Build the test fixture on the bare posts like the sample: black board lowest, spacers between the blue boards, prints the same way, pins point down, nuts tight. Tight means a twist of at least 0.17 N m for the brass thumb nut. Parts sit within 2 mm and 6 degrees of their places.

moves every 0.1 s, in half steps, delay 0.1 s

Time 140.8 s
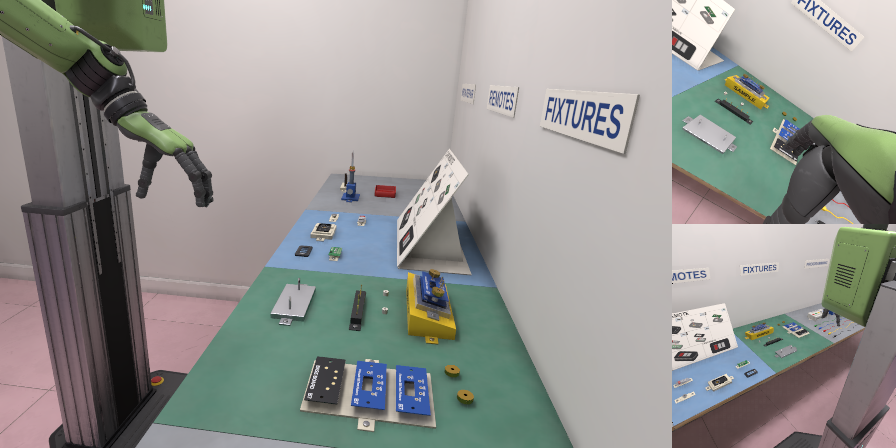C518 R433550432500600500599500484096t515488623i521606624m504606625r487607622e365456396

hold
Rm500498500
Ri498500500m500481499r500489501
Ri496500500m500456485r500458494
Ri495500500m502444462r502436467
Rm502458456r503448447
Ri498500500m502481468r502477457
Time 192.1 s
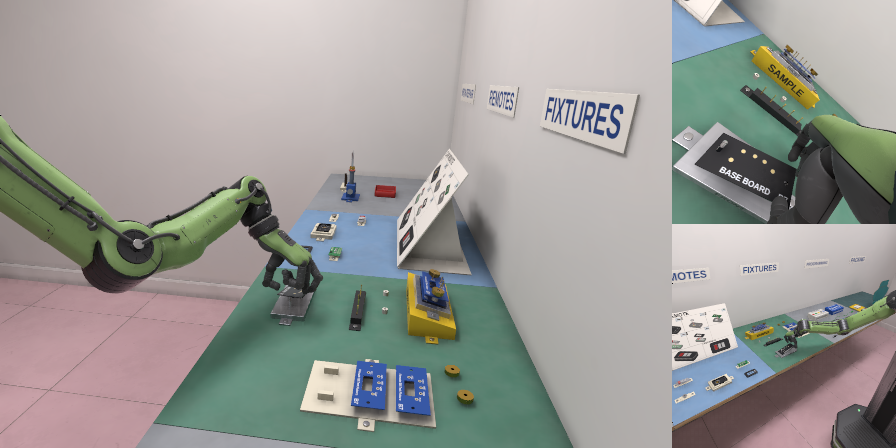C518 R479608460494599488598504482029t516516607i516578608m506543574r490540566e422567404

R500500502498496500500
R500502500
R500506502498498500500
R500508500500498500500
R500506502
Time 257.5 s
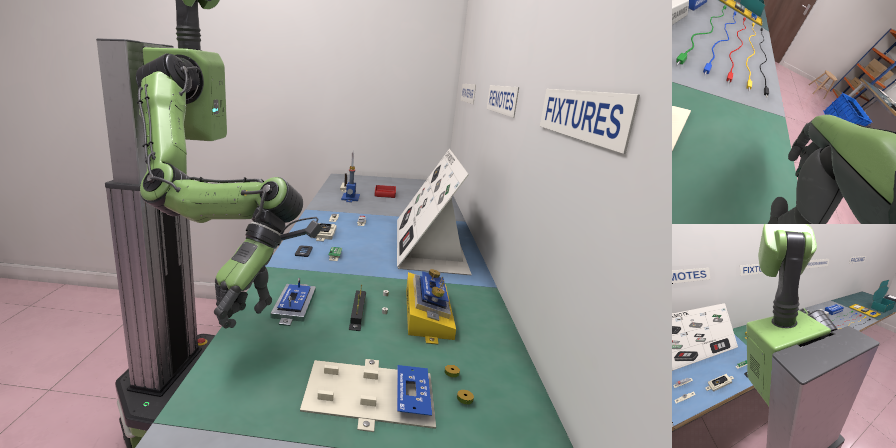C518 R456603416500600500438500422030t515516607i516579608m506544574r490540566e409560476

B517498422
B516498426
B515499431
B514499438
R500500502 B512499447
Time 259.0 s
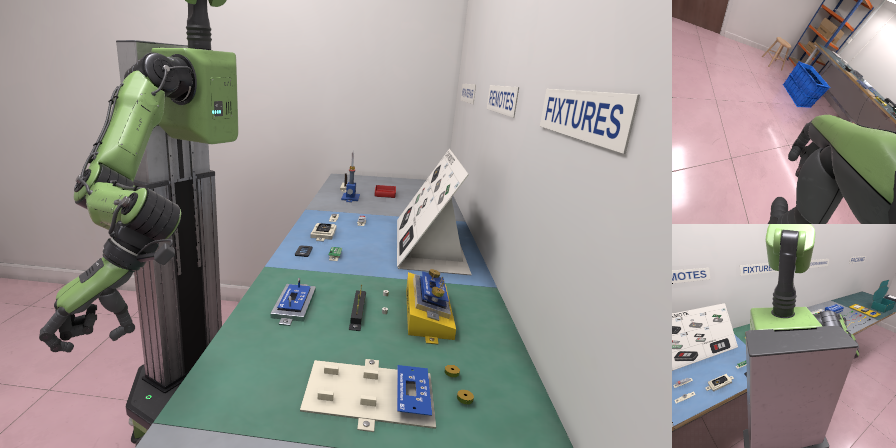C518 R413603399500600500418500443030t515516607i516579608m506544574r490540566e384560470

R502498502 B491499556
R502498502 B490499563
B489499570
B488498575
B487498580
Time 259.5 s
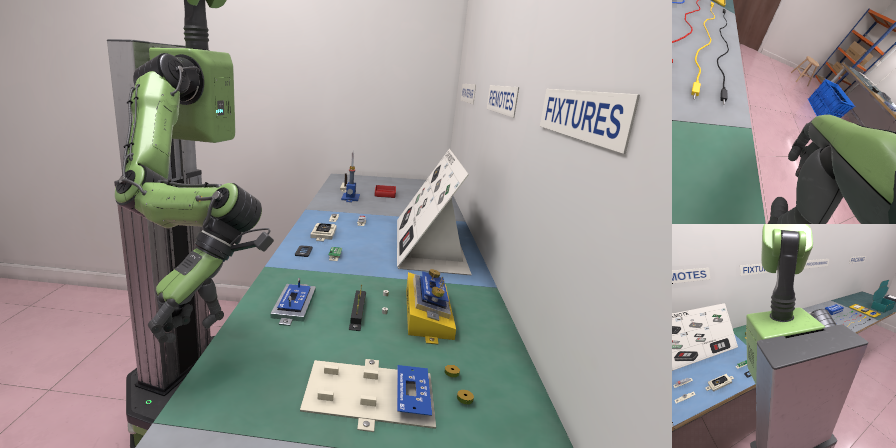C518 R453603412500600500435500424030t515516607i516579608m506544574r490540566e408560474

B487498582
B487498582
B487498583
R502500502 B488498583
B488498580
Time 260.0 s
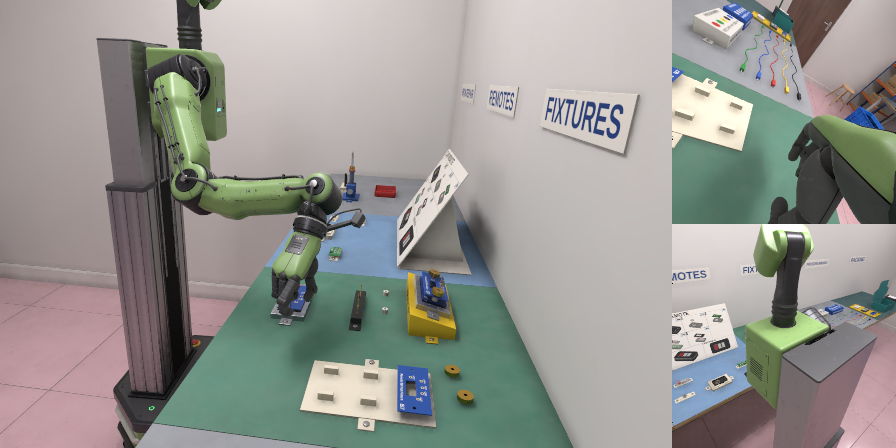C518 R491603436500600500458500409030t515516607i516579608m506544574r490540566e428560483

B489498577
B489498572
B491498566
R500500498 B491498559
B493498552
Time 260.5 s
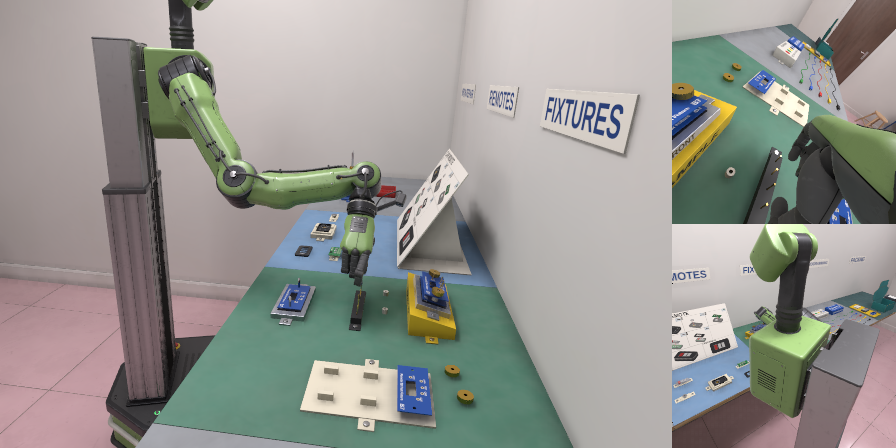C518 R521603471500600500484500401030t515516607i516579608m506544574r490540566e450560500

B494498543
B496498533
B497498523
R500500498 B499498513
hold
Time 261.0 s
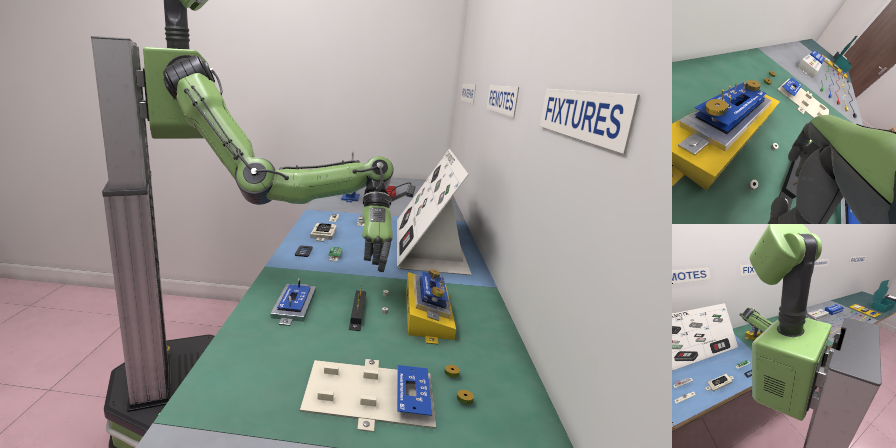C518 R529603485500600500494500400030t515516607i516579608m506544574r490540566e456560507

hold
hold
hold
hold
hold
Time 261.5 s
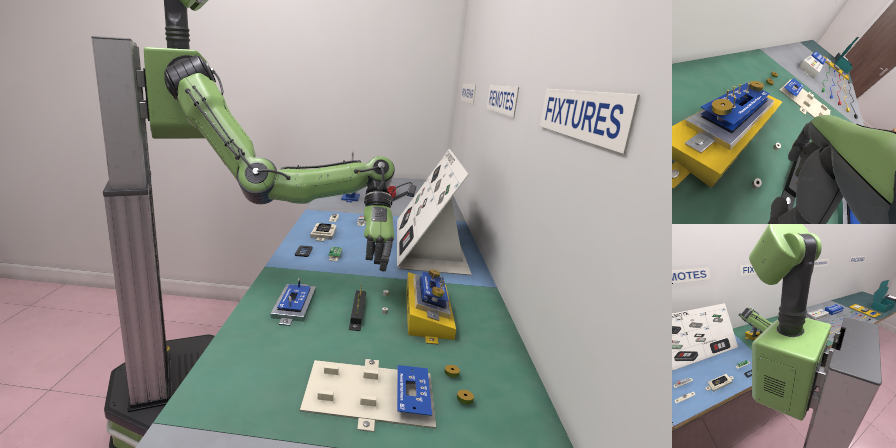C518 R530603486500600500495500400030t515516607i516579608m506544574r490540566e457560507

hold
hold
R497476507496492499500 B500500500
R496452513492484499500
R493432516489476498500
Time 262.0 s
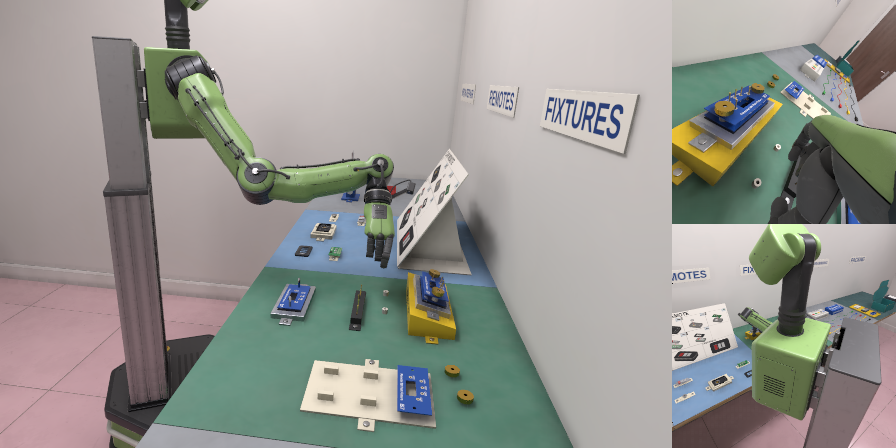C518 R530598487501600497500497400030t515516607i516579608m506544574r490540566e456560506

R493426517487472496500
R491422520485470495500
R493426519484470493500
R493436517485474495500
R495446515487478496500
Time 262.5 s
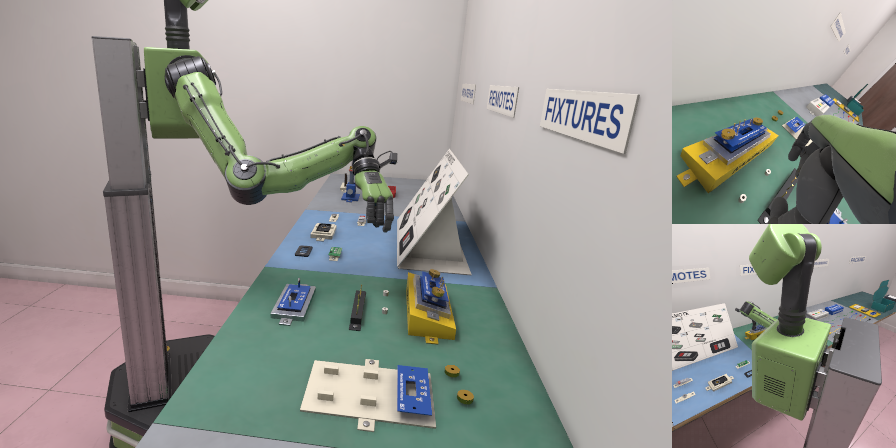C518 R528580491508599486524484404030t515516607i516579608m506544574r490540566e450558498

R498458511489482496500
R497470507493488497500
R499484504496494499500
hold
hold
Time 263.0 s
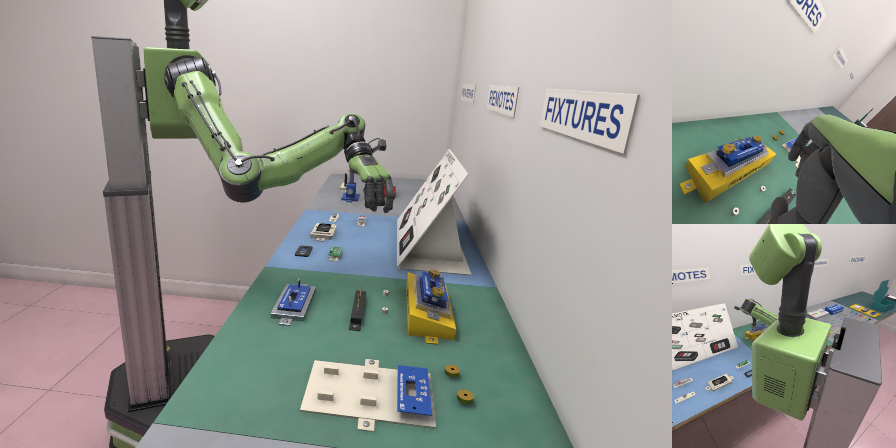C518 R528573492512597481533478408030t515516607i516579608m506544574r490540566e449556495

hold
B501500503
B503500511
B506500523
R503500504500500500500 B510500537
B513501550
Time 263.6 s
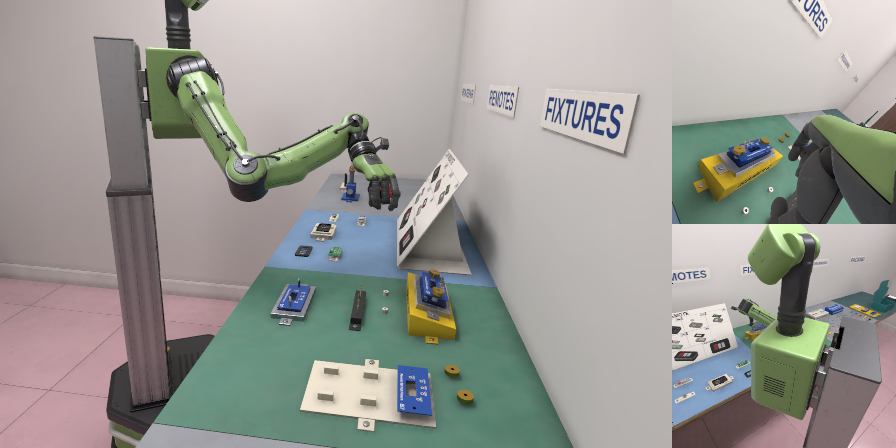C518 R534573500513597482537478410030t515516607i516579608m506544574r490540566e455556500

B516501562
B518501571
R500500502 B520502577
B522502584
R501500504 B523502588
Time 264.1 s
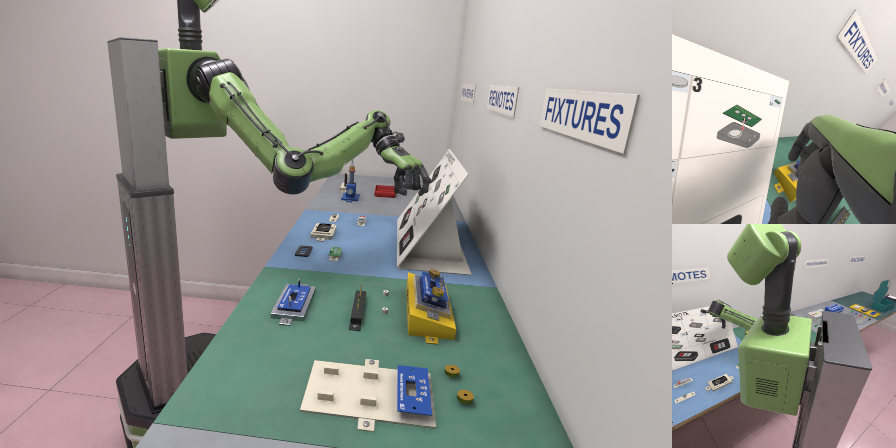C518 R555573538516598485555478419030t515516607i516579608m506544574r490540566e475556518

B524502589
R498498502500500500500 B523502589
B522502586
B521502581
B520502573
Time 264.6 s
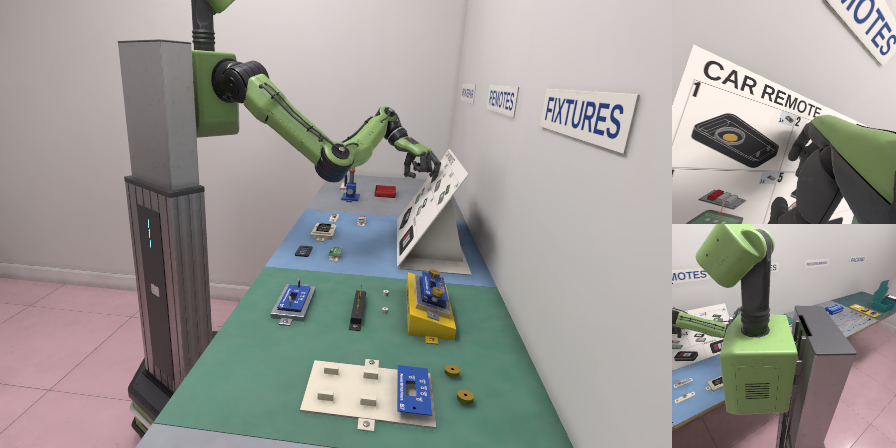C518 R571573603520598491578479441030t515516607i516579608m506544574r490540566e504556563

B518502564
B515502554
R500500498 B511501542
B508501528
B504501515
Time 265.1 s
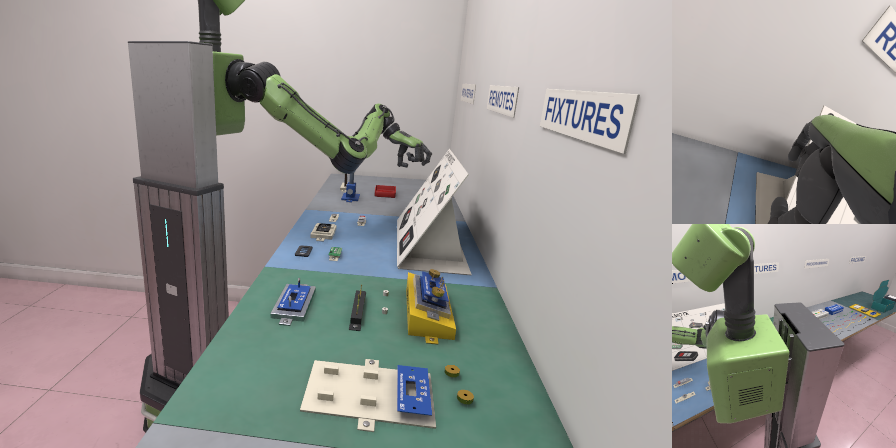C518 R571573638521598494586478455030t515516607i516579608m506544574r490540566e511556586

R499498496 B502501503
B500501496
R500500498500500500500 B500501493
R500500500 B500501491
B500501488
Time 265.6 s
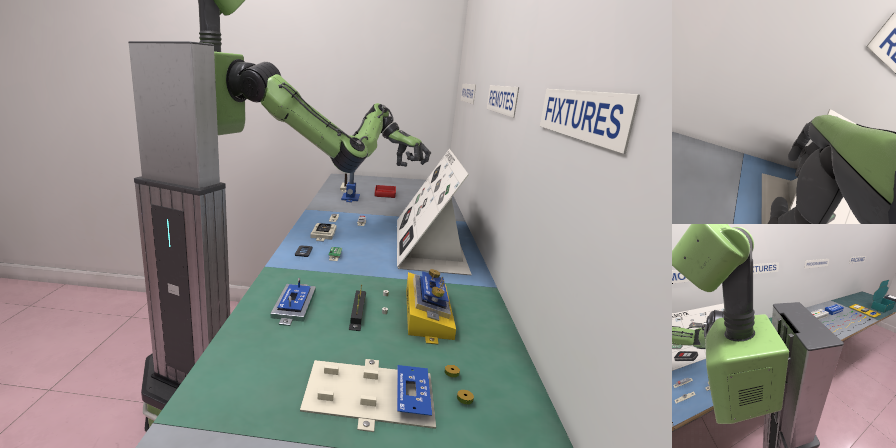C518 R572573639521597494587478455030t515516607i516579608m506544574r490540566e512556588

B500501486
B500501484
B500501483
B500501482
B500501483
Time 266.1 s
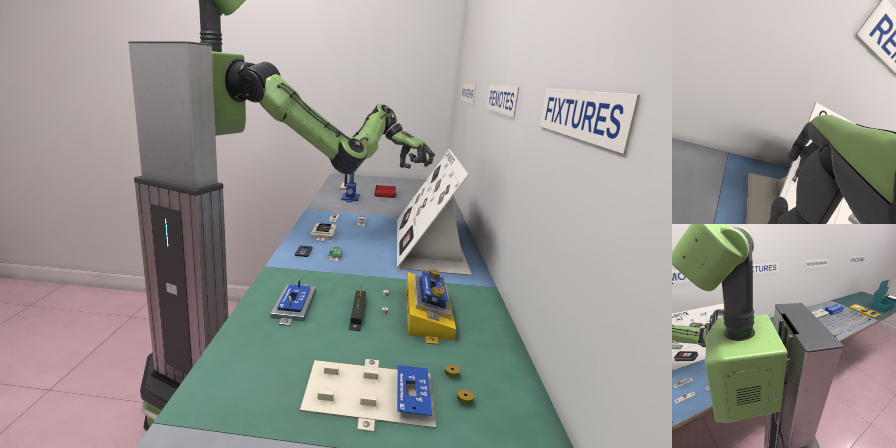C518 R573573629521597493584478450030t515516607i516579608m506544574r490540566e511556582

B500501483
B500501483
B500501484
B500501486
B500501488
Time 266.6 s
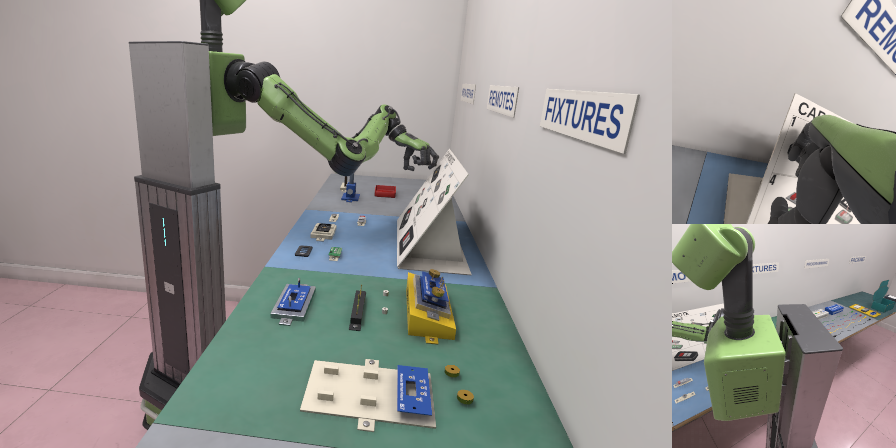C518 R574573620521597492581478446030t515516607i516579608m506544574r490540566e510556576

B500501490
B500501493
hold
hold
B500501500
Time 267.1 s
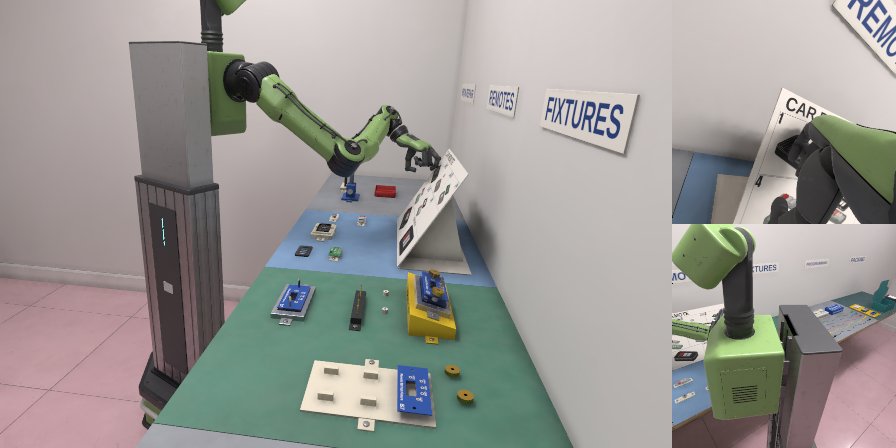C518 R575573615520597491580478444030t515516607i516579608m506544574r490540566e509556573

B500501499
B500501498
B500501497
B500501497
B500501496
B500501496
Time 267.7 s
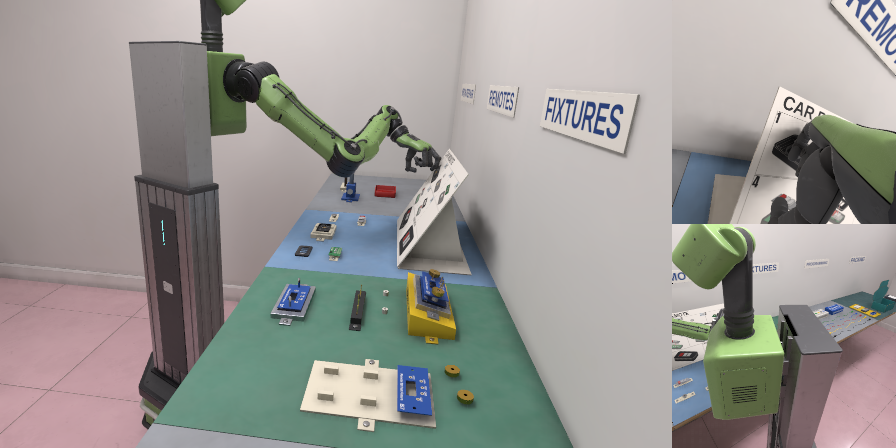C518 R575573613520597491579478443030t515516607i516579608m506544574r490540566e508556572

B500501495
B500501495
B500501494
B500501493
B500501493
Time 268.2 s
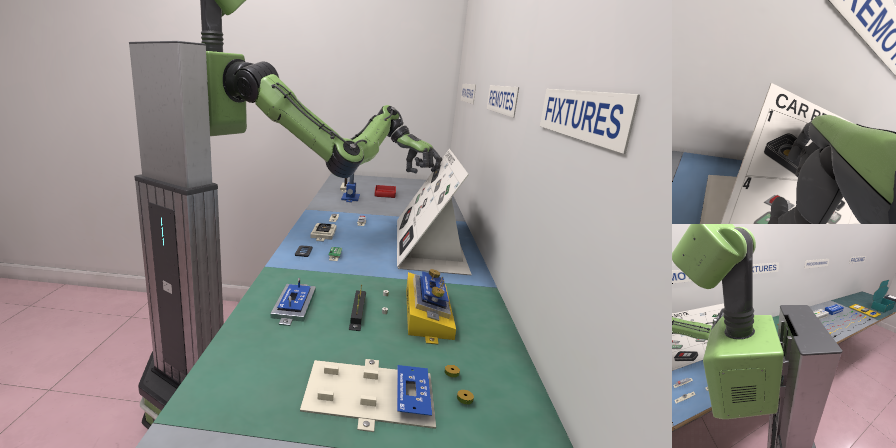C518 R575573610520597491578478442030t515516607i516579608m506544574r490540566e508556570

B500501493
B500501492
B500501492
B500501491
Ri500499499 B501501492
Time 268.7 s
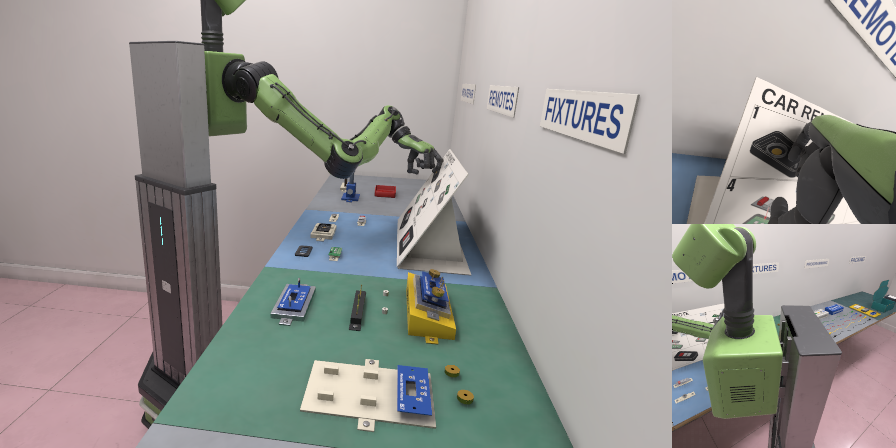C518 R575573605520597490576478439030t515516607i516579608m506544574r490540566e507556566

B501501491
B500501490
B500501489
Ri500501501 B500501491
B500501491
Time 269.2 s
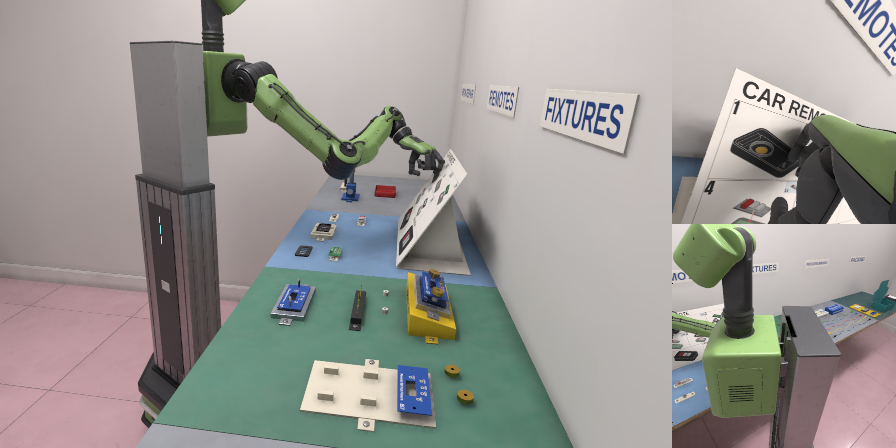C518 R575573599520597489574478437030t515516607i516578607m506544574r490540566e506556563

B500501490
B500501491
B500501491
Ri500501500 B500501491
B500501491
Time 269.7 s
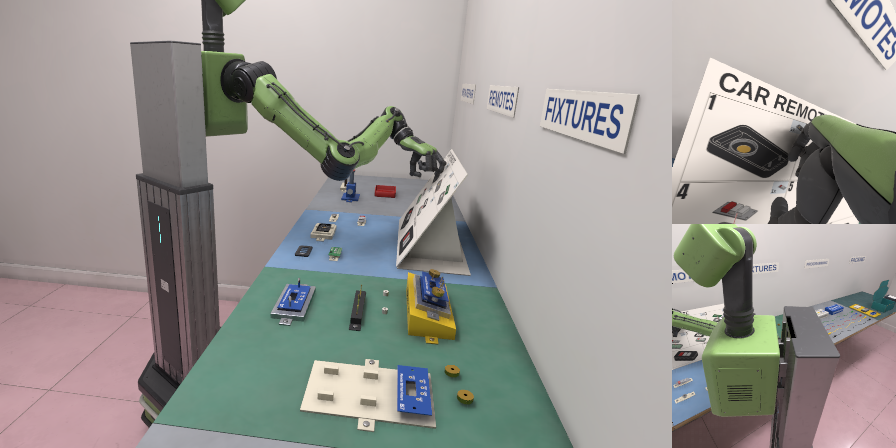C518 R575573593519597489572478434030t515516607i516578608m506544574r490540566e504556559

B500501491
Ri499501500 B500501491
B500501491
B499501491
Ri500501500 B499501492
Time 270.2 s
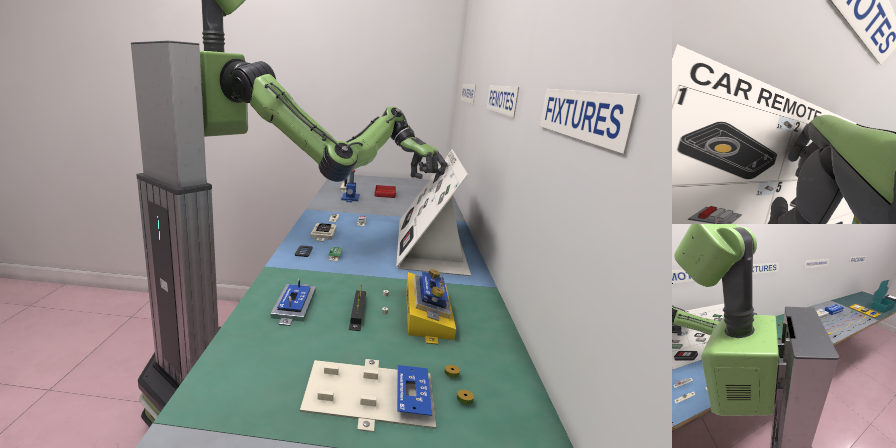C518 R574573587519597488570478432030t515516607i516578608m506544574r490540566e503556556

B500501493
Ri500501500 B500501494
B500501493
B500501494
B500501494
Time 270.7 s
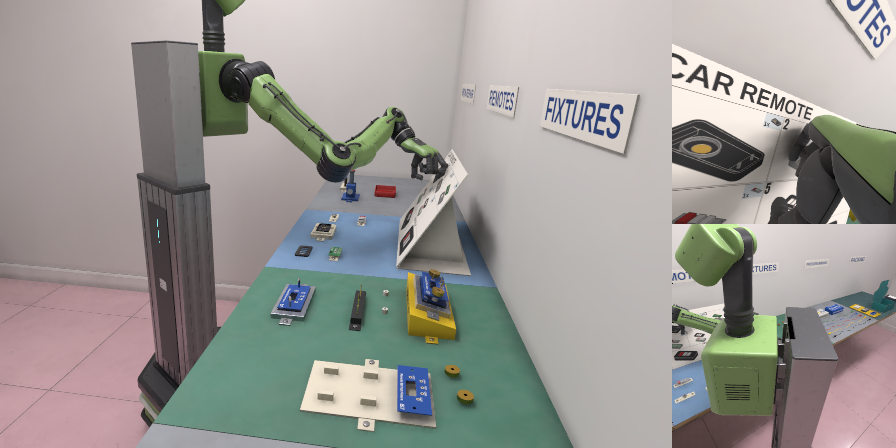C518 R574573584519597488568478431030t515516607i516579607m506544574r490540566e502556554

B500501494
B500501495
B500501497
B500501497
B500501497
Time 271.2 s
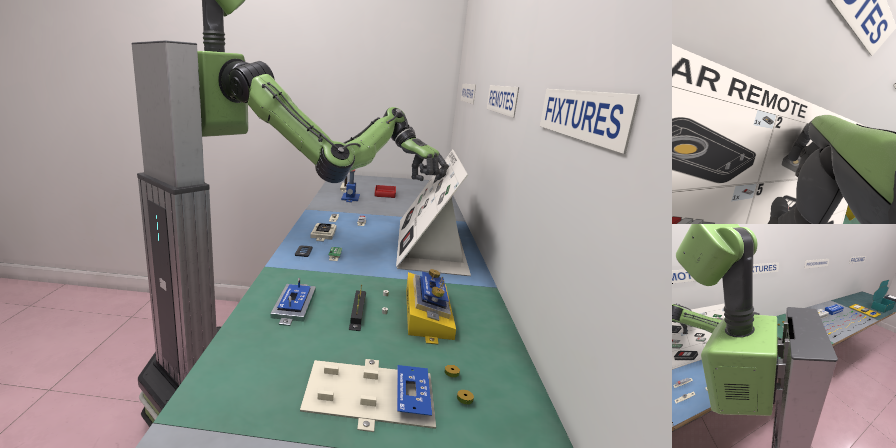C518 R574573581518597487567478429030t515516607i516579607m506544574r490540566e501556552

hold
B499501498
hold
B500501498
B500501490
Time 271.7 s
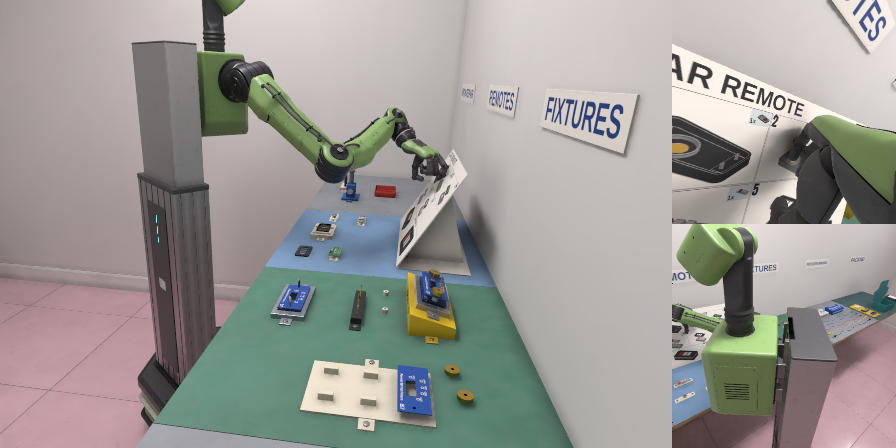C518 R574573579518597487567478429031t515516607i516579608m506544574r490540566e500556551

Ri500499500 B500501475
R500500498 B500501460
B500501448
B500501438
R498500498 B500501430
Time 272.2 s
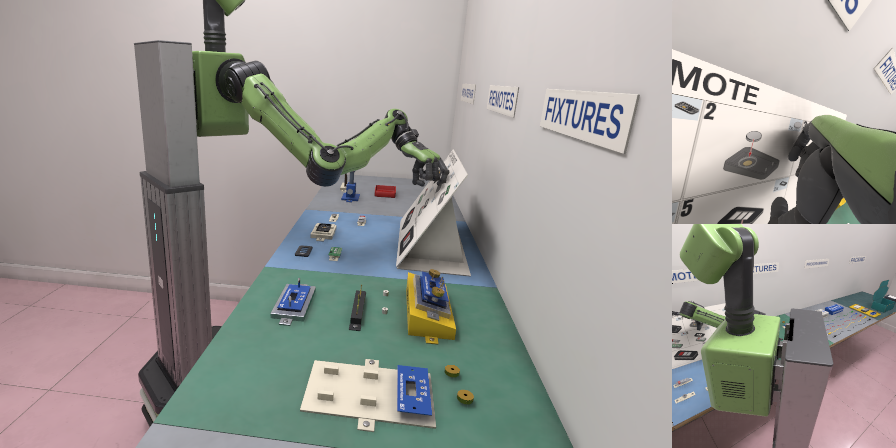C518 R568573554516597484556478420030t515516607i516578608m506544574r490540566e492556536

B500501424
R498500498500500500500 B500501421
B501501421
B501501425
B501501429
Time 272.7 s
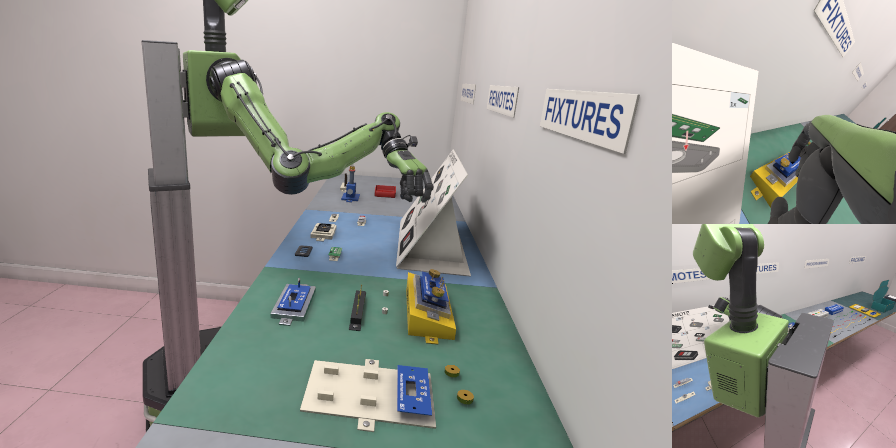C518 R548573509511597480532478408030t515516607i516578608m506544574r490540566e470556513

R500498502 B502501436
B502501447
B502501458
B501502472
R500500502 B502502487
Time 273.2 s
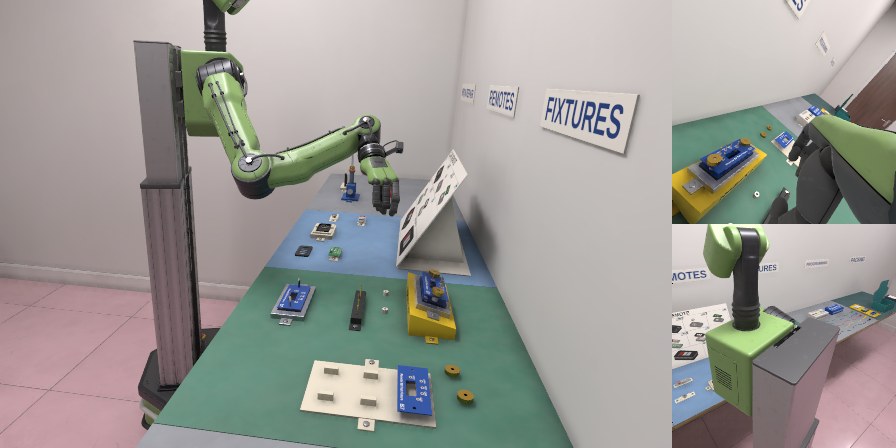C518 R530573485508597479516478404030t515516607i516578608m506544574r490540566e455556503

hold
R503500504
hold
hold
hold
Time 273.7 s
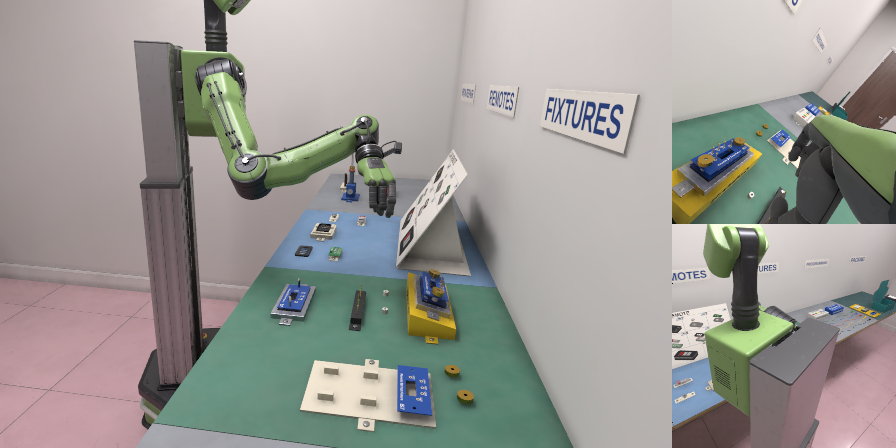C518 R529573484508598479515478404030t515516607i516578608m506544574r490540566e453556502

hold
hold
R500518500504508501500 B500500500
R498540498511516502500
R497560496514524502500
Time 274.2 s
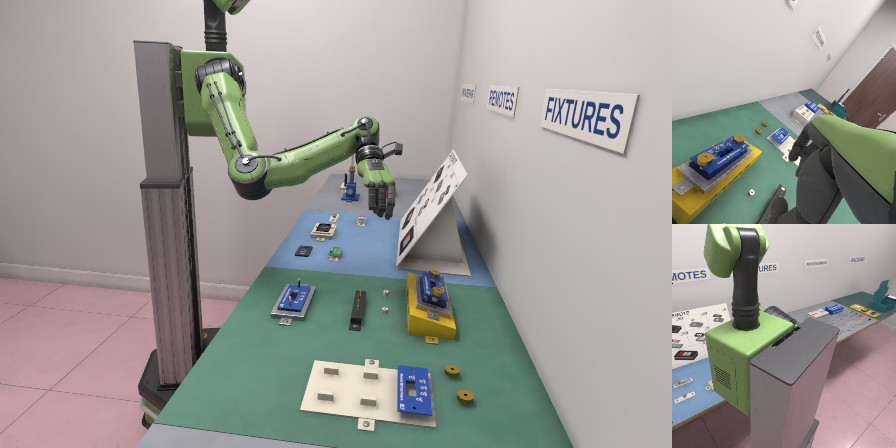C518 R529577484506598482510482402030t515516607i516578608m506544574r490540566e454557503

R497568494517528503500
R497574494517532503500
R497574496517532503500
R497570496513528502500
R497562496511524502500
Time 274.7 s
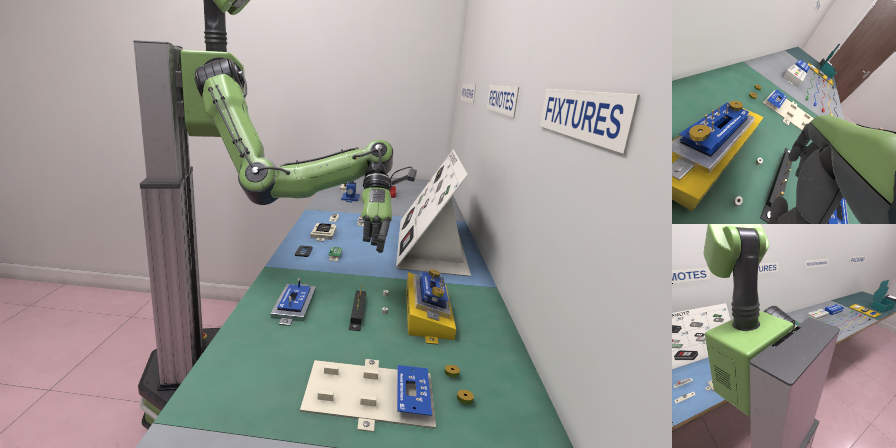C518 R528595483501600496484496401030t515516607i516578608m506544574r490540566e458562511

R497548496508520501500
R498534498506514501500
R498520500502508500500
hold
hold
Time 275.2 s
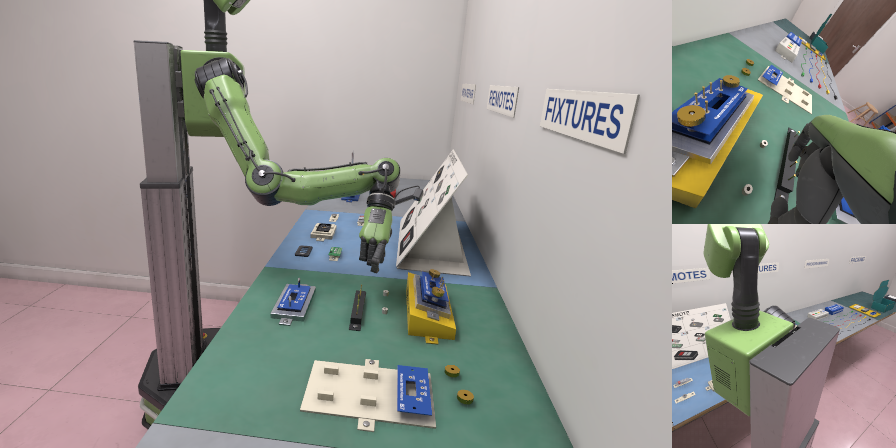C518 R528603483500600500473500404030t515516607i516578608m506544574r490540566e460563513

hold
hold
R502504500500496500500t501503500i501496500
R504510499500490502500t502512499i501488500
R506514499500488502500t500502500i500498500
R506514499500488500500t500500499i500498500
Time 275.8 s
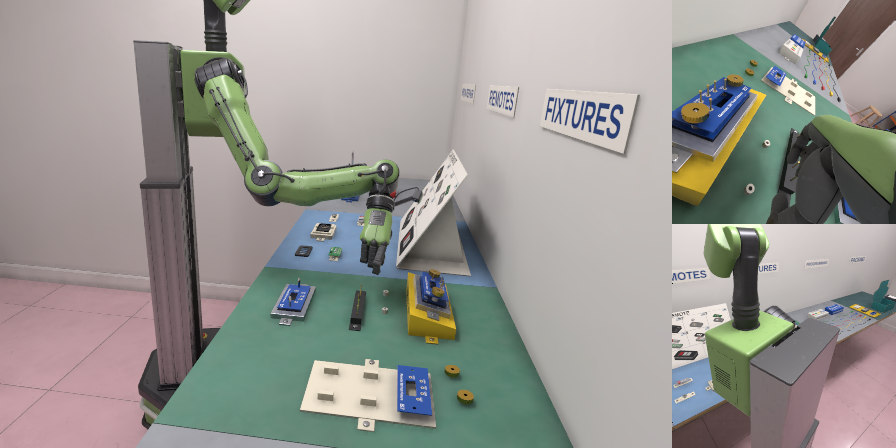C518 R528605483499600500479500402019t516523607i517570608m506544574r490540566e460563513

R506514501500490500500t501500500i500496500
R506514501500488500500t501502500i501495500
R506514501500488500500t501503500i501495500
R506514499500488500500t500505500
R506514499500490500500t500504500
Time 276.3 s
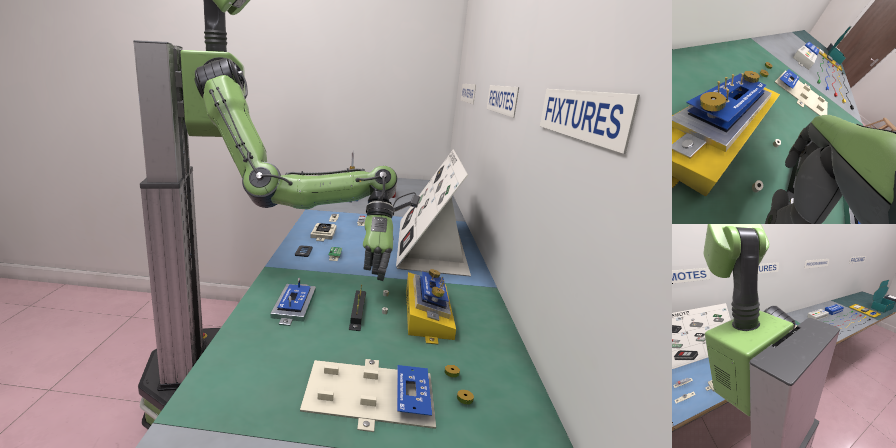C518 R530609482499600500489500401017t517524607i518567608m506544574r490540566e458564514

R506516501500490500500
R506516501500488500500t500499499i500498499
R506514501500488500500t500502499i500496499m500500498r500500498
R506514499500488500500t500499500i500499500m500500501r500500501
R504514501500490500500t500502499i500498499m500500499r500500499
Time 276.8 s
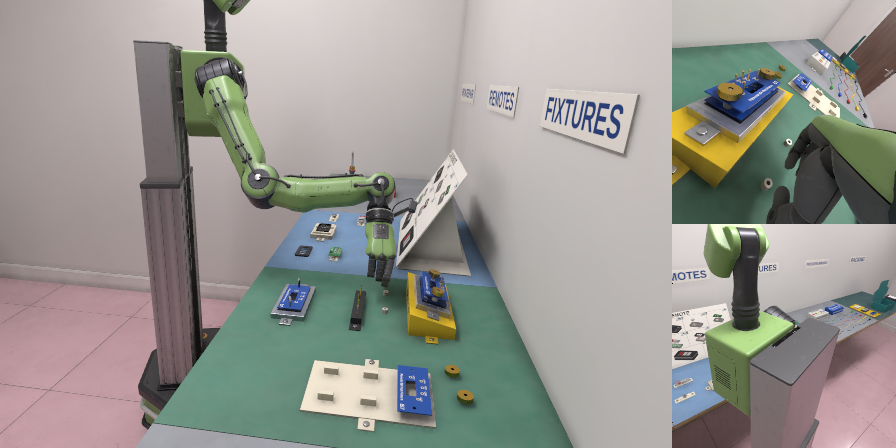C518 R531612482499600500499500400012t517527606i518564607m506544573r490540565e457565514

R506514501500490498500t501500501i500502501m500500501r500500501
R506514501500488498500
R504518499500488500500t500500501m500500501
R502520500500488500500
R502522500500490500500
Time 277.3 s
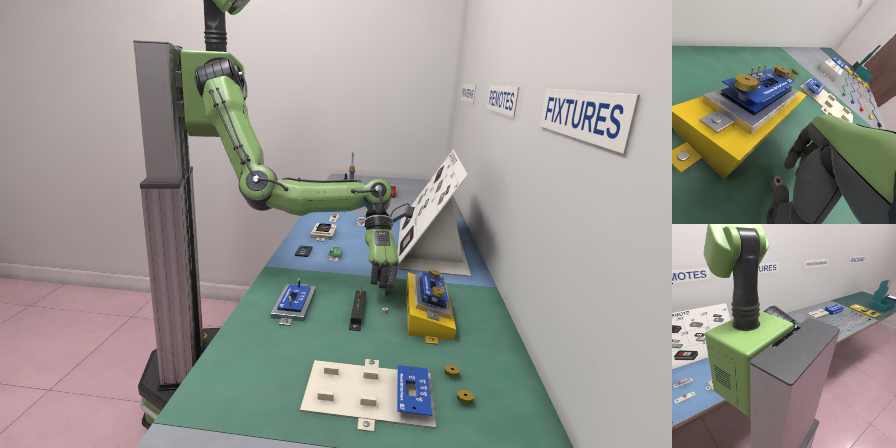C518 R533617482499600500509500400012t517527607i518566608m506544574r490540566e456567515

R502522500500490500500
R500516500
hold
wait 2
Rt500505500i500495500
hold
